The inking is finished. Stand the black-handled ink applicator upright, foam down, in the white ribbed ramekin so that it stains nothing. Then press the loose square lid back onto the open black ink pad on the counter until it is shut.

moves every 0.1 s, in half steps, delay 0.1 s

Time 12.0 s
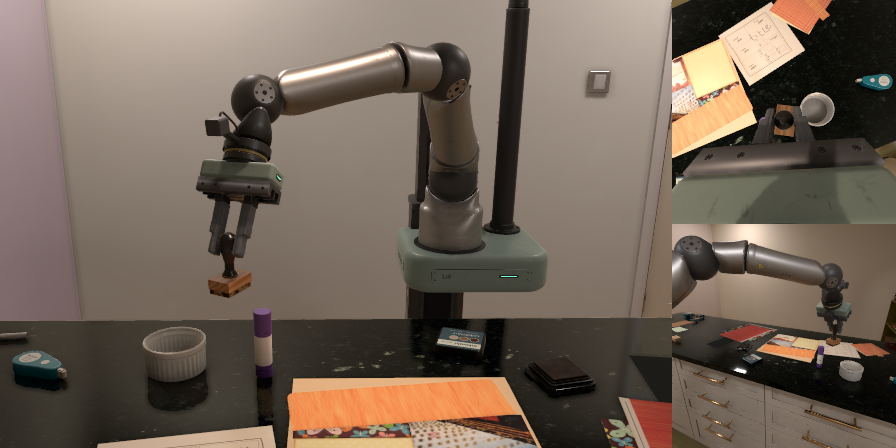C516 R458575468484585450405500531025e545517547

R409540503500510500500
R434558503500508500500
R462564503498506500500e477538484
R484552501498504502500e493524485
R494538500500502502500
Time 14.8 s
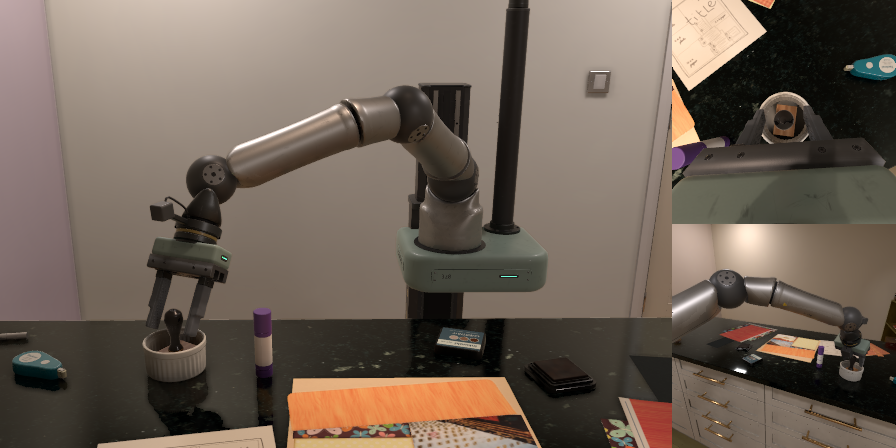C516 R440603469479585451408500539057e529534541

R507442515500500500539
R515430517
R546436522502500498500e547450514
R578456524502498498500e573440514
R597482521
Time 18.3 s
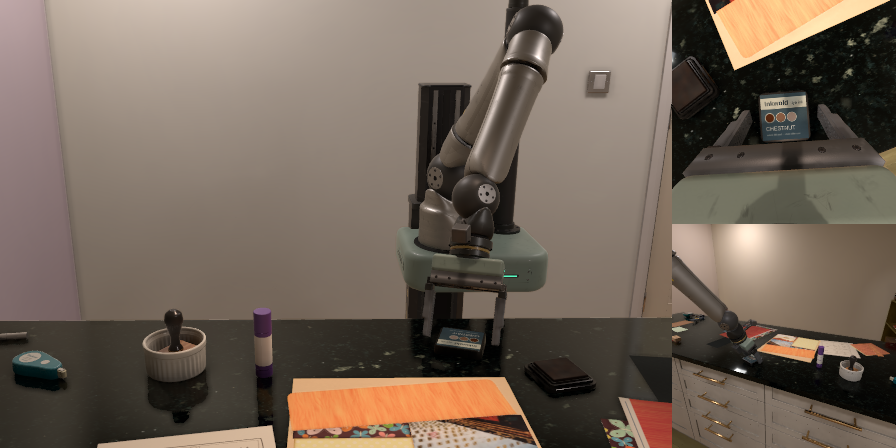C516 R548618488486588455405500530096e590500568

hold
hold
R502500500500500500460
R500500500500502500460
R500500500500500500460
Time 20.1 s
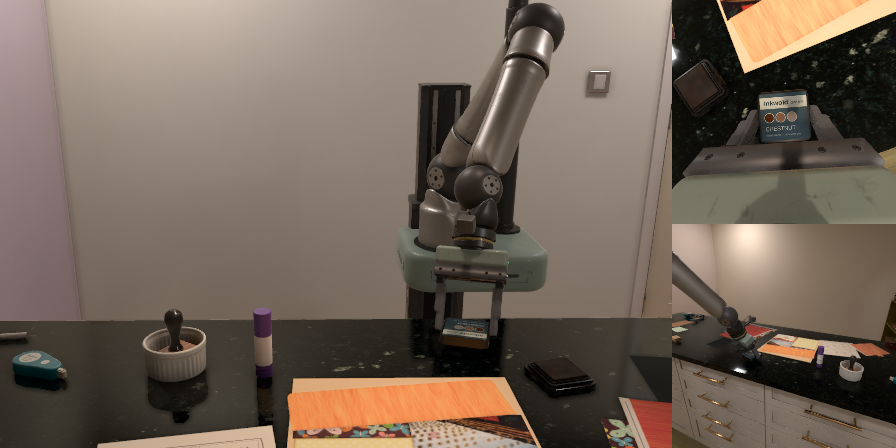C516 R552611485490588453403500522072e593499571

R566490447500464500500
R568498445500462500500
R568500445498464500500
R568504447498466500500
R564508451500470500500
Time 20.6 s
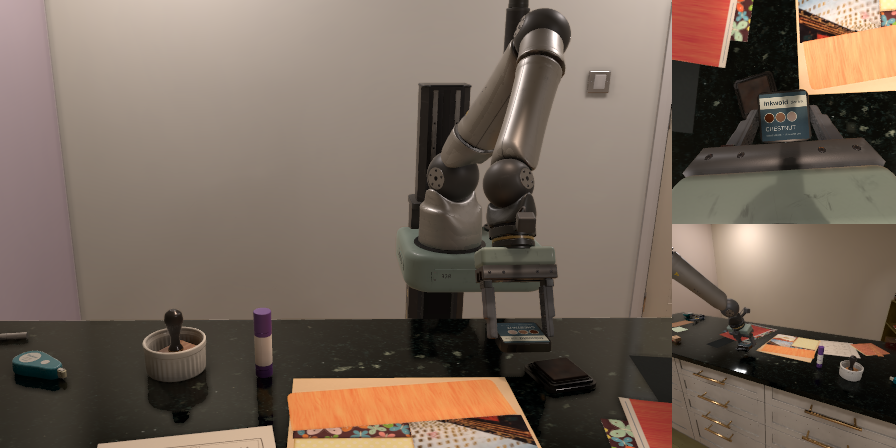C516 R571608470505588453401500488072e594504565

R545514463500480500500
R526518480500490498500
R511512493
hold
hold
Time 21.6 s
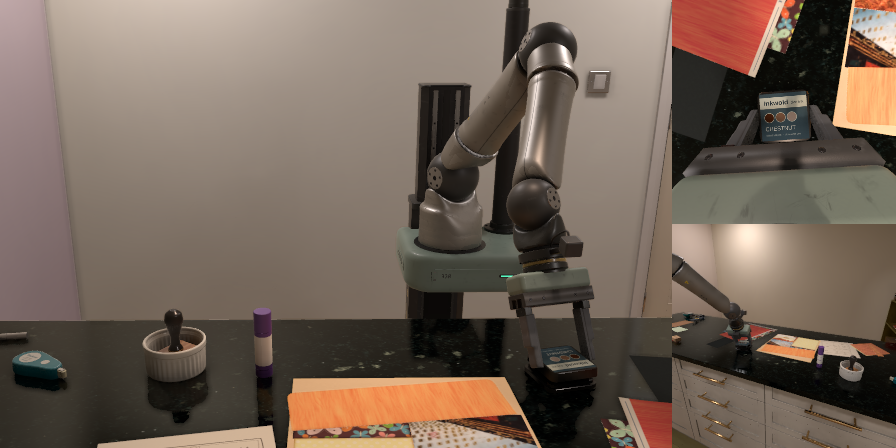C516 R580615464513588454403501474072e595508559

R500522500
R502520500
R502520500500500500500
hold
hold
R502510500
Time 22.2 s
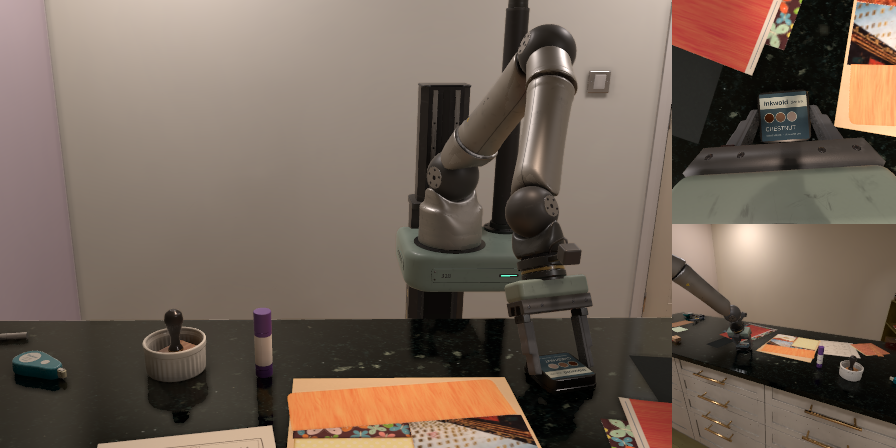C516 R580616464512588454403500475072e594509558

R502502500
R502500500
R500500500500500500512
hold
hold
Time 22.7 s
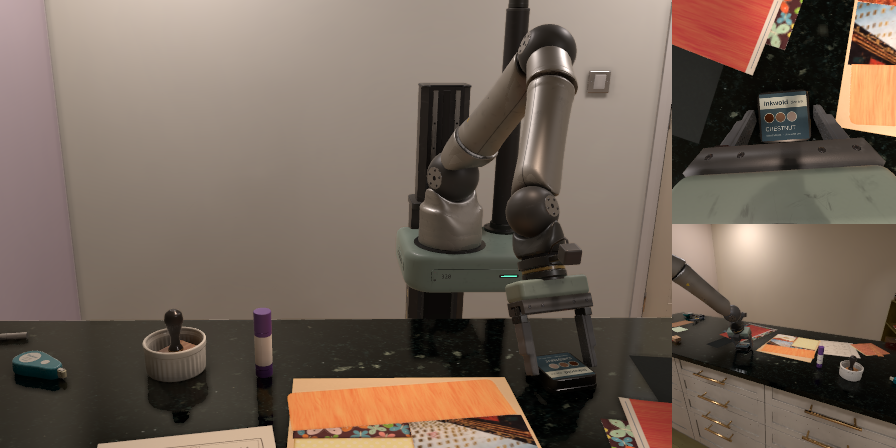C516 R580616464512588454403500475084e594509559

hold
R500496500
R500484502
R500466504
R497446512
R495428518
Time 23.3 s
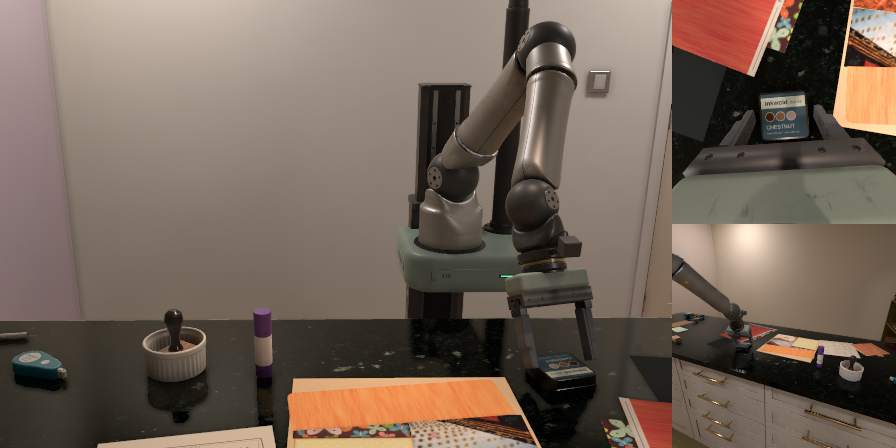C516 R580611464513588454403500474084e594505563

R494424524
R494430524
R494446520
R497466514
R500484506
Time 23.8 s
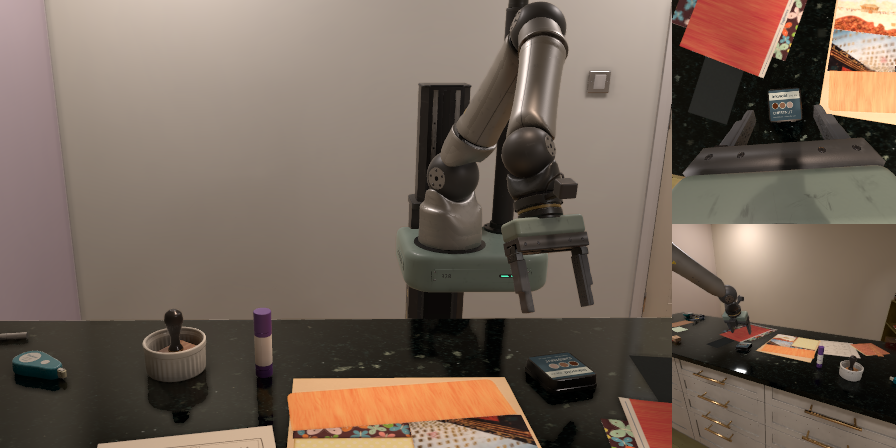C516 R578594470513588453403500475084e593498573

hold
hold
hold
hold
hold
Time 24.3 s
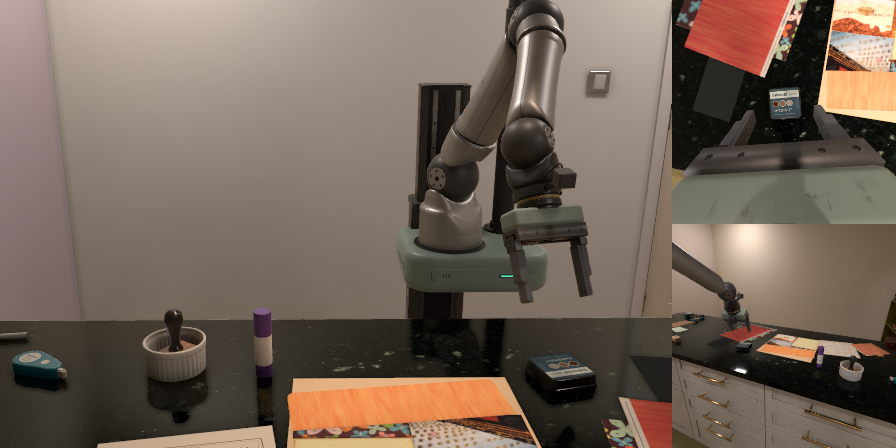C516 R578592471512588454403500475084e593497574

hold
hold
hold
hold
hold
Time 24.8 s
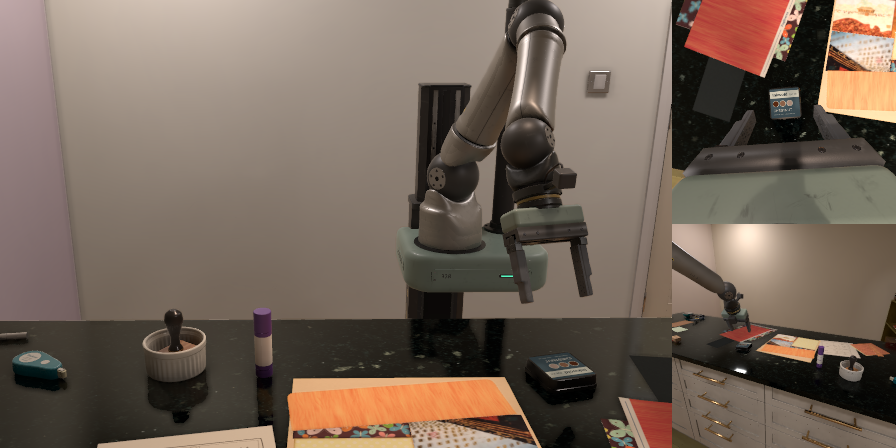C516 R578592470513588454403500475084e593497574

done
